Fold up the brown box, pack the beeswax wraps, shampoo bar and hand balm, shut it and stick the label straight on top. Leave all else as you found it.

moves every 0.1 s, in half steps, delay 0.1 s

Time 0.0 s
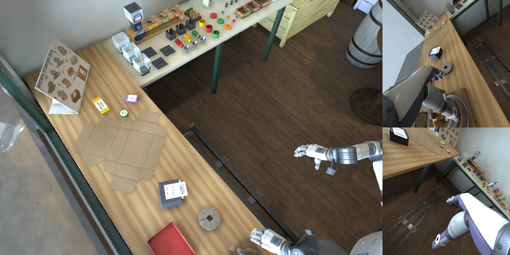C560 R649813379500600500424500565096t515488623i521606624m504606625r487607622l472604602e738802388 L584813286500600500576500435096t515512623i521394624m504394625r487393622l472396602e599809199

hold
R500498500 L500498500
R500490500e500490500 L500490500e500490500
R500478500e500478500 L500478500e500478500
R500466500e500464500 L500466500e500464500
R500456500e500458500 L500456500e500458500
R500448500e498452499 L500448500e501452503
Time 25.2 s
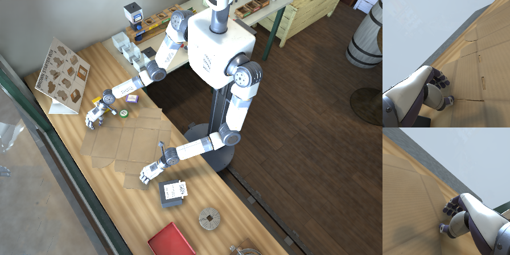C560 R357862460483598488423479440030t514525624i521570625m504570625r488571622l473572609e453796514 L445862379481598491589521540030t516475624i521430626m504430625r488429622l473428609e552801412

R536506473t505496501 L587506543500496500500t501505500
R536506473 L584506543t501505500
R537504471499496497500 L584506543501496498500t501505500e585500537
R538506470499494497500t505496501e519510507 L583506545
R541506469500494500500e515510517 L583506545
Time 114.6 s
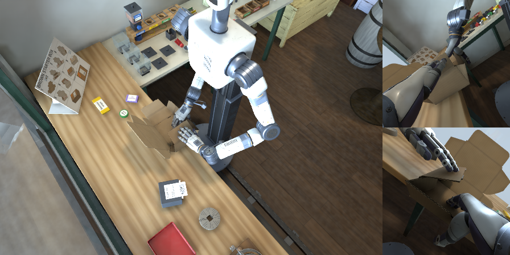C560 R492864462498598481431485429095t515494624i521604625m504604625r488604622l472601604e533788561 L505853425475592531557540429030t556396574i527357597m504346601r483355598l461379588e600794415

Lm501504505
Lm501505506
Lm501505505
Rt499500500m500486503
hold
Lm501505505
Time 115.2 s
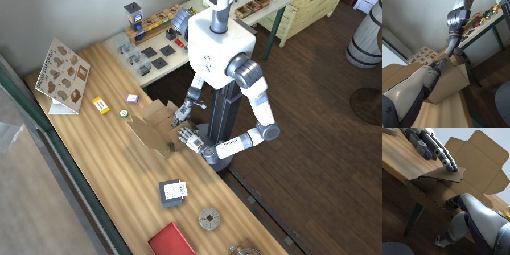C560 R492864462498598481431485429095t516494624i521604625m504604625r488604622l472601604e533788561 L505853425474592531557540429029t556396574i527357597m504347602r483355598l461379588e600794415

Lm501505506
Lm501504505
Lm500505506
Lm500504505
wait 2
Lm501503503
hold
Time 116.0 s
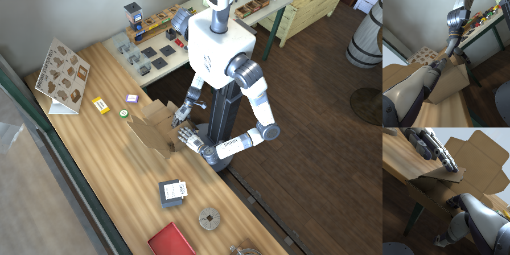C560 R492864462498598481431485429095t516494624i521604625m504604625r488604622l472601604e533788561 L505853425474592531557540429029t556396574i527357597m504347603r483355598l461379588e600794415

Rm499486502
Rt499500500 Lm501504504
hold
L499504497
L515500476503500502500
Rm500486503 L538496448512500507500m500504504
L561500425514494509500
L575508419511486509500
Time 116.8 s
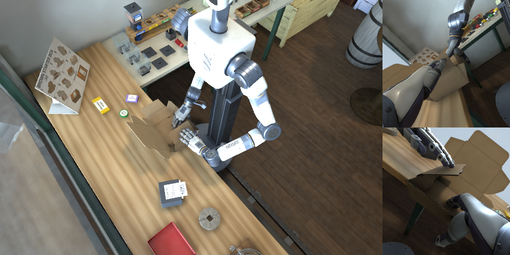C560 R492865462499598481431485429095t515494624i521604625m504604625r488604622l472601604e533788561 L508852421472590534556544430029t556396574i527357597m505348603r483355598l461379588e602793414

L580510418505480503500
Rm499486504 L576500420501478498500m500499500
L556468429494482487500m500497497
L535430441489486476500m500497496
L502404466494488465500m500498497
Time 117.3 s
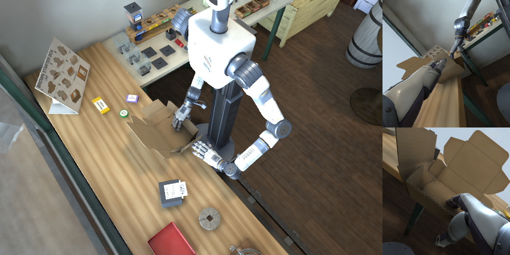C560 R492864462498598481431485429095t515494624i521604625m504604625r488604622l472601604e533788561 L526851402466588533565548441028t556396574i527357597m505349605r483355598l461379588e612785413

Rt501500500 L476400490504484460500
Rt500498500m500486503 L449424520521482459500
Rt500496500 L428454547536478461500l500501500
L415482567547476463500
L411490574549474467500
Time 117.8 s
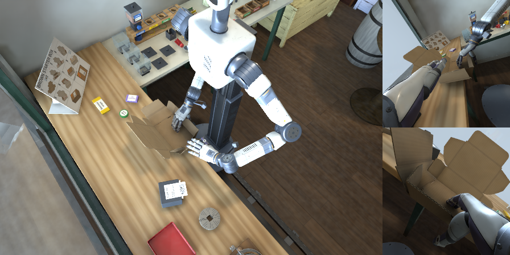C560 R492864462498598481431485429096t515492624i521604625m504604625r488604622l472601604e533788561 L520832402491592538584528454029t556396574i527357597m505347602r483355598l461379588e615776401

Rt500499500 L413494575550474470500l499496495
L414496576550476470500
L420498570546478472500
L429498564540480473500
L452498543528484482500
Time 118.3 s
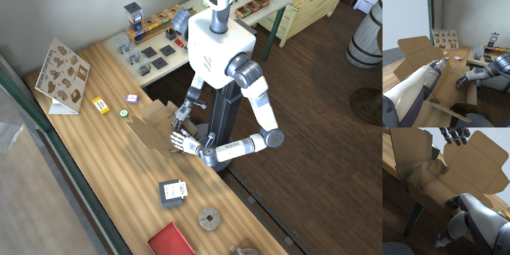C560 R492864462498598481431485429096t515489623i521604625m504604625r488604622l472601604e533788561 L500829422501570572597516482029t556396574i527357597m505347602r483355598l461379588e599789403

Rt500501500 L477500518
Rm499487503
L499500497500500500500
hold
hold
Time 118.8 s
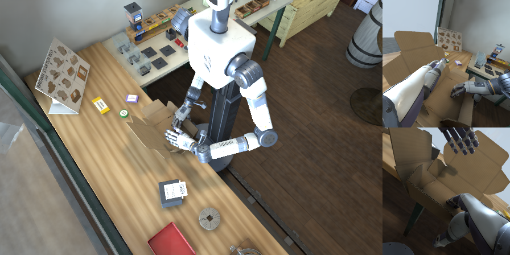C560 R492864462498598481431485429096t515490624i521604625m504604625r488604622l472601604e533788561 L494828428501560580599510490029t556396574i527357597m505347602r483355598l460379588e595792405

Lt501500500i500501501
Lt514512507i499506508m500503504r500501501
Lt523539524i497517516m500516513r501508507l501499498
Lt509568541i496525521m499526518r503520516l504505505
L497502498t472589544i496526518m499538518r504524517l507508508
Lt441583528m499527511r504528516l509514512
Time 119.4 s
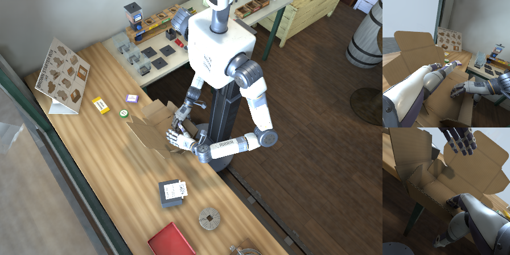C560 R492864462498598481431485429096t515490623i521604625m504604625r488604622l472601604e533788561 L494828428501560580599510490047t577428596i524371611m504361614r484363605l462381590e595792405

Rm499487502 Lt451552511i498515507m500518506r502518509l507510507
Lt469527498i499507503m500509501r501513505l504506505
Lt488510497
R506520509t500497499i500502499m499490503r500503500l499503498e478510505
R512492510508504491500e478502519 Lm500501500
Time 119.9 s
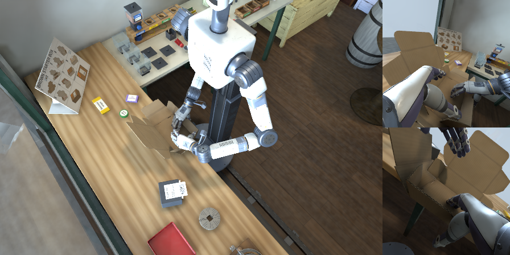C560 R492865462498598481431485429096t515490623i521604625m504604625r488604622l472601604e533788561 L494828428502560580599510490096t518511624i521394624m504393625r487393621l471396602e595792405

R517460511506506494500m500490503e470496536
R515424507502504497500t500499500i500501500m500492502e454498547
R507400504m501507499e437504548
R497388505505500496500m500511498e442506536
R476398508513502491500e456512510
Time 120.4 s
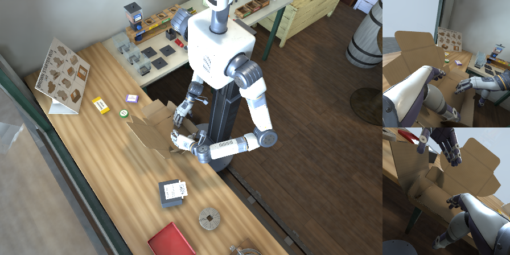C560 R494852464500598483429487430096t515487623i521606624m504596628r488607622l472601604e525788569 L494828428502560580599510490096t516512623i521394624m504394625r487393622l472395602e595793405

R435432516532504480500m500505498e446538469
R402468524548504469500e423564428
R386488527557502463500e381576404
R383496532558500461500e363564399 L498502499
R387500547556494460500
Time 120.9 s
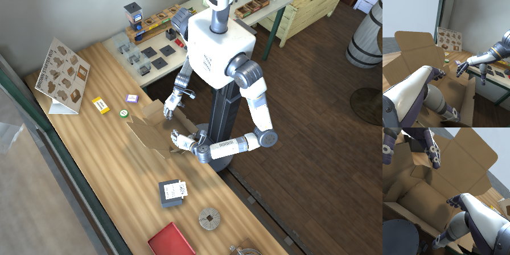C560 R479836469518598510428520433096t515487623i521606624m504606625r488607622l472601604e508798560 L494828428502560580599510490096t516512623i521394624m504394625r487393622l472395602e595792405

R408500563545484455500 L502502508496496500500
R448502586523470453500 L510508537476486497500
R486504600501460453500 L513512565457476497500
R516506602485458460500 L516510576452474498500e558484536
R527504595480460464500e489452604 L514508575453474499500e546494555
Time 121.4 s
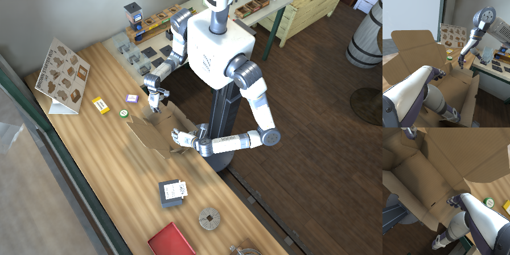C560 R462836487544578544457561434096t515487623i521606624m504606625r488607622l472601604e485802555 L495830433497571570600507497096t516512623i521394624m504394625r487393622l472395602e601791408

R529504585479462466500e485446602 L510510570456476498500
R528506584479462466500 L507514568454474497500
R530506587477462462500 L507518568452472498500
R531504593477460462500 L510524570450472497500
R534506597475458461500 L509536567453474496500
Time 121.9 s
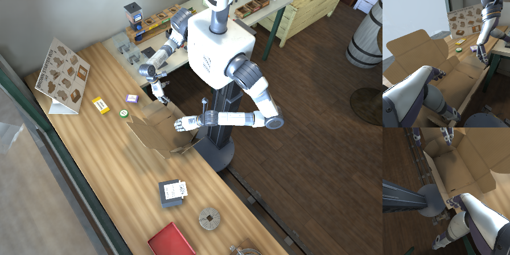C560 R469837510552571547502554416096t515487623i521606624m504606625r488607622l472601604e484789578 L496834450486592536598508517096t516512623i521394624m504394625r487393622l472395602e610792436

R536506601475454458500e483446558 L503564552463478495500e494476633
R534506600475454458500e471444550 L495588527476486497500e484498544
R529506592478458460500e463446540 L491598504489492498500e480520480
R527504576481464467500e459452531 L492592495497494498500e477526462
R518502547488478478500e469470519 L494576494500498496500e476528456
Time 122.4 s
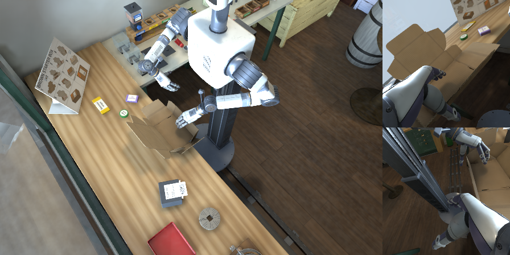C560 R477838535557563553548527417096t515487623i521606624m504606625r488607622l472601604e479775591 L496850460485598508594512531096t516512623i521394624m504394625r487393622l472395602e608790462

R508500521 L495558497502500494500e477522469
L497538498e484514485
L500530500
L503524499
L504520500
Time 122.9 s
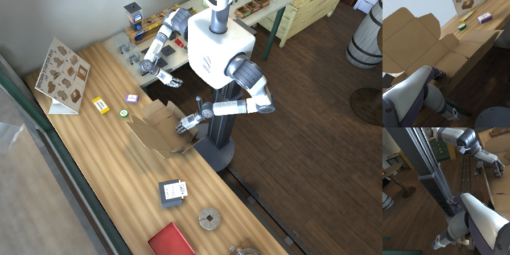C560 R480838541557560555558517421096t515487623i521606624m504606625r488607622l472601604e475772594 L496864459488599509594509532096t516512623i521394624m504394625r487393622l472395602e604794455

L507526500
R498502499 L507528500t499497501i500503501m500503501r500502500l500502501
L504526498t499496501m500505502
L499524497i500502501m500506503r500502500
Lm500507504l501502501
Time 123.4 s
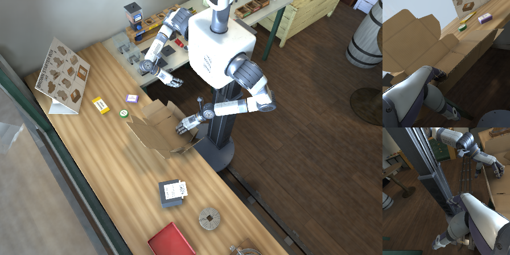C560 R480838541557561555558517421096t515487623i521606624m504606625r488607622l472601604e475772593 L496865459483598507594514532096t515511623i521396625m504392623r488395622l472397603e604793458

Lt500499500l501502501
Lm499506504
R497500498 Lm499506504
Lm499507504
Lt500501500
hold
R495498497 Lt500500499
Lt500498500m499507504
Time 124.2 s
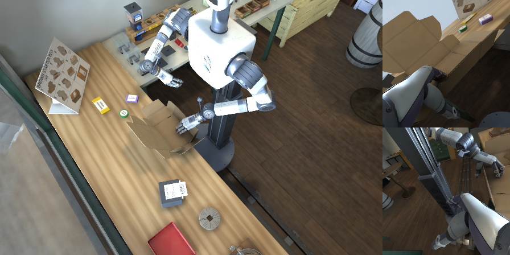C560 R480838541557561555558517421096t515487623i521606624m504606625r488607622l472601604e475772593 L495865459482598506594515532096t515509624i521398625m504395625r488396622l472399604e604793458

Lt500497500
hold
Lm499507503
Lt500502501
Rt507504502i500503499m500501500 Lt500504500
Rt537527501i501509496m500510499r500504499l499504498
Rt558558487i503525486m500521495r498513495l497506497
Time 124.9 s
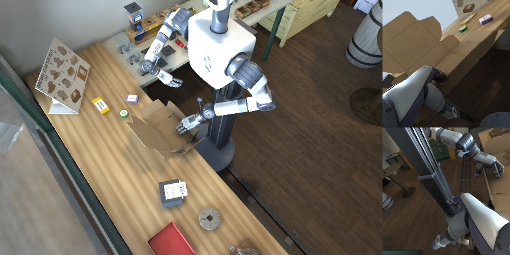C560 R480838541557561555558517421096t519489624i521607624m504607625r488607622l472601604e475772593 L495865459482598506594515531096t515509624i521398625m504396626r488396622l472399604e604793458

Rt552583467i505530479m500534487r496528485l493512491 Lm499508502
Rt512589453i505530475m501532483r495531480l490517485
Rt484565462i503516484m501522485l491516485
Rm500511491r498512489
Rt489512493m500506494
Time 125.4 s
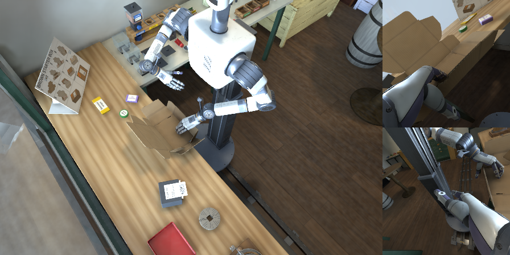C560 R480838541557561555558517421037t570590583i526639602m504646609r483640603l463617593e475772593 L495865459482598506594515531096t515510624i521398625m504396625r488396622l472399604e604793458

Rt494504498i500504496m500504496
R501514491495512508500m500503497r500501499l499503496
R507534478486530522500t497502499 Lt501499500
R513548468480544532500
R517552466478550536500 L507526500
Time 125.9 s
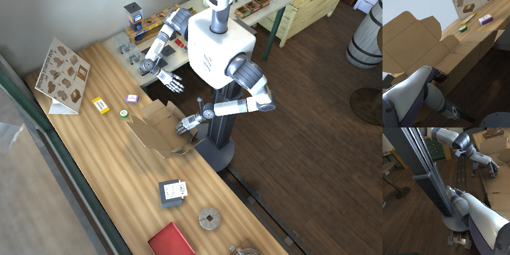C560 R481841539558566547550517415030t556603575i526643598m504653602r482645598l461622587e479771595 L495865459482598507594515531096t515510624i521398625m504396625r488396622l472399604e604793458

R517554466476552534500i501501499r500500499
R517554466476552534500 Lt500501500
R515556465477550537500i501500500r500500499
R518556464477550537500i500499500e639500463
R517560461479546534500e627508448
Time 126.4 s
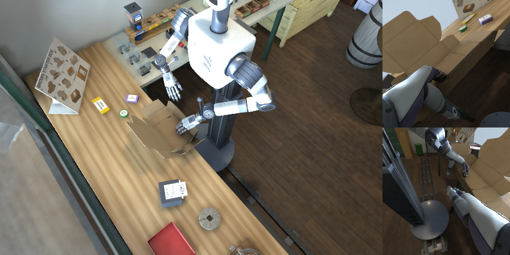C560 R485855529547588508505507400030t555604575i527644596m504653602r482645597l461622587e508769596 L495865459482598507594515531096t515510624i521398625m504396625r488396622l472399604e604793458

R513564456482540529500r500500501e602520436 Lt499499500
R489548462487526520500
R456520472494508510500 Lm499509503
R430494484498492503500
R423486487500482500500r500501499
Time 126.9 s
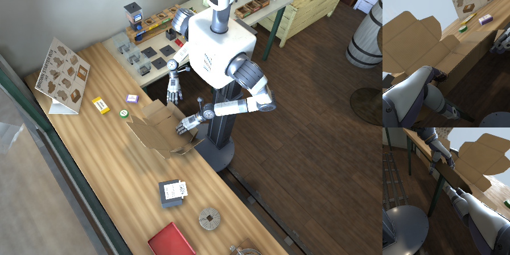C560 R484867519526595485477491403029t555604575i527643596m504653602r482645598l461622587e526774585 L495865459482598507594515531096t515509624i521398625m504395625r488396622l472399604e604793458

R426484479501472498500
R431484463501464498500r500500499
R439484450500454500500m499502498r500501499
R447486441500448500500m499502497r500500499
R460492437500446500500m499503497r500499500
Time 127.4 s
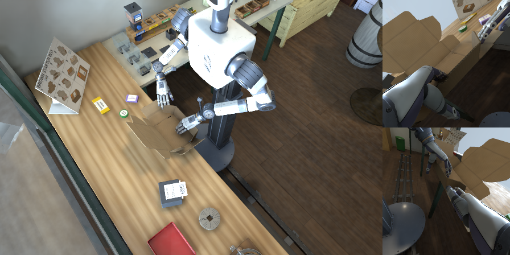C560 R467863513529595493503491400028t555604575i527643596m505651604r482645597l460622587e503782586 L495865459482598506594515531096t515509624i521398625m504396625r488396622l472399604e604793458

R470498431501446498500m499503496r500499501l500501499 Lm499509502
R482504427499444497500l499502498
R493508429500444500500
R498508447500458500500m500500501 Lm500509503
R500506474500478500500i500501500l500501498
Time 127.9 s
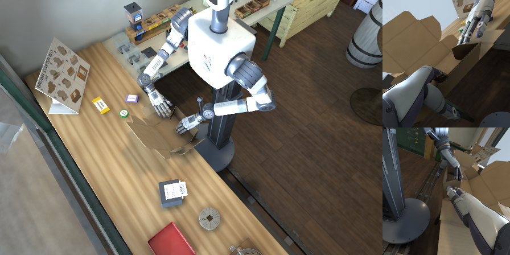C560 R461863497529595507549491413030t555604575i527643597m504654600r482645597l460623586e477792572 L495865459482598506594515531096t515509624i521398625m504396625r488396622l472399604e604793458

Rm501499502 Lt501500500
Ri500500501m501500500
R496496521500518500500m500501499l500501499e527492524
R491492556500544500500i501498502l500502498e559474561 Lt500501500m499510504
R498494589500562500500i501497503e591456588
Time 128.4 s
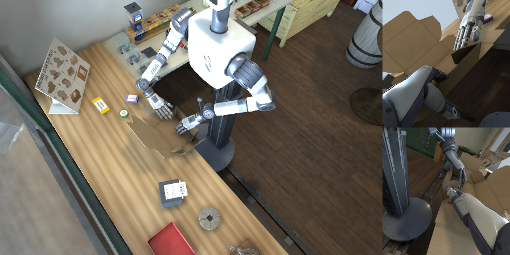C560 R461863495529595509555491417030t555604575i526644597m505654601r482645597l460622587e475793570 L495865459482598506594515532096t515510624i521398625m504396625r488396622l472399604e604793458

R507502606499568502500l500502498e609444585
R485508576498546503500i500502498 Lt500499500
R438510520496508507500
R398512471494478510500i500502497l499501499
R381510456494466510500i500502498 Lm499511502
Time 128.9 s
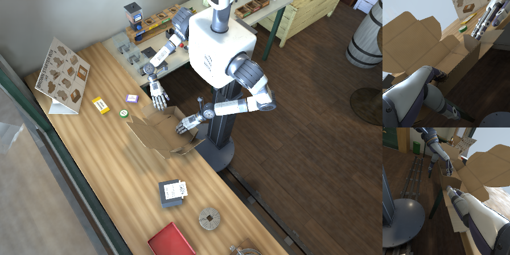C560 R457863512528596495518490402030t555604575i527643598m504655600r482645597l460624585e490785584 L495865459482598506594515532096t515510624i521398625m504395626r488396622l472399604e604793458

R385510458495466511500 Lm499511502
R391508459494466513500i500501498
R392508461494468513500i500502498
R391508459494468510500
R392508461494468510500i500501498
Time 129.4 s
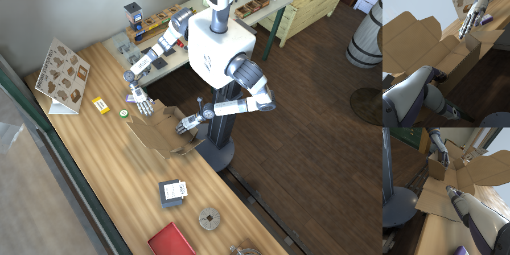C560 R429865502519598497547488412030t555604575i527642599m504655600r482645597l460624583e465791567 L495865459482598506594515531096t515510623i521398625m504396625r488396622l472399604e604793458

R403508462494470510500i500502498 Lt499500500
R433506474497480508500
R468504487i500501498 Lm499509503
Ri500502498
hold
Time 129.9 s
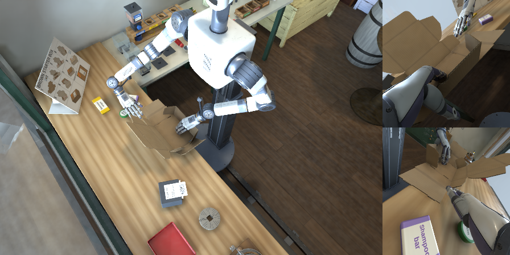C560 R410867495514599496564488424030t555604575i526643598m504655600r482645597l460624583e447790549 L495865459482598507594515531096t515510623i521398625m504397625r488396622l472399604e604793458

Ri500501498 Lt500499500
R497502498500500500500i500502498
hold
R489508479 Lt500501500
R479518451 Lm499509502
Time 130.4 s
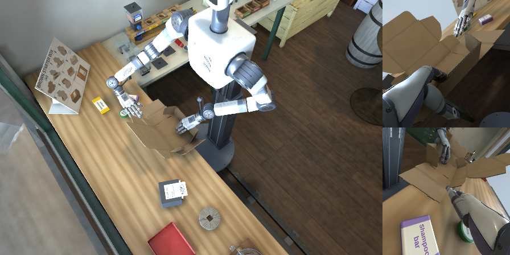C560 R410867495513599496564488424030t555604575i526643598m504655600r482645597l460624583e448790549 L495865459482598507594515531096t515509623i521398625m504396625r488396622l472399604e604793458

R491522433i501501498
R521518433
R548506464500498500500
R560490502i500501498
R562480530 Lt501499500
